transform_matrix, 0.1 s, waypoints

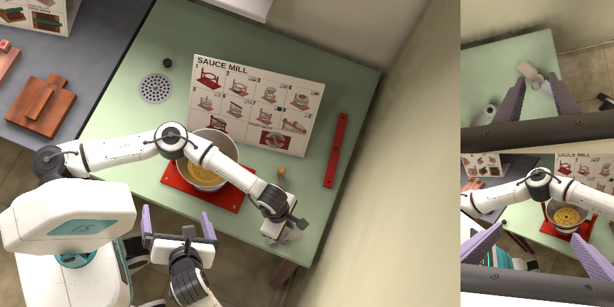R 306 -5 395, 7 74 -67, 89 -35 -30, 128. L 600 -73 58, 19 -20 -96, -73 -68 0, 44. Base. Camera 293 -339 1651, 14 33 -94, 94 -33 2
right matrix: 0.457 0.887 0.066 0.306 0.573 -0.351 0.741 -0.005 0.680 -0.301 -0.669 0.395; gripper: 0.128
left matrix: 0.655 -0.733 0.186 0.600 -0.704 -0.681 -0.202 -0.073 0.274 0.001 -0.962 0.058; gripper: 0.044
base: 0.000 0.000 0.000

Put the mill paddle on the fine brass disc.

right matrix: 0.457 0.887 0.066 0.305 0.573 -0.350 0.741 -0.004 0.680 -0.301 -0.669 0.396
left matrix: 0.662 -0.725 0.191 0.599 -0.697 -0.689 -0.197 -0.073 0.274 -0.003 -0.962 0.057; gripper: 0.004
base: 0.001 0.000 -0.001
